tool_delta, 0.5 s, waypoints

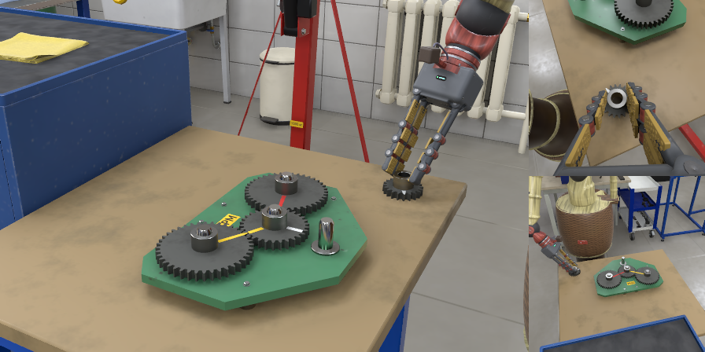R 232 437 953, -44 81 -39, -66 1 75, 33. Camera 480, 0 43 90, 100 0 0

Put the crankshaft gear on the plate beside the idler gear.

R515499485495500507467
